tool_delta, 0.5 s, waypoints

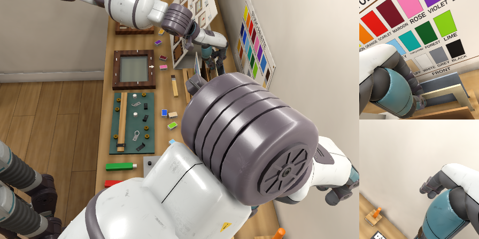R 164 448 233, 0 100 0, 94 0 34, 119, tips 21 -14 152, 30 130 154, 6 130 155. L 163 869 999, 14 99 1, -93 14 -35, 0, tips 21 -50 152, 25 -66 154, 9 -54 89. Base. Camera 988, 3 76 64, 100 -4 0

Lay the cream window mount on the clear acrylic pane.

R500500500 L502493461495499500500t504471487i506530485m500500492 B500500500
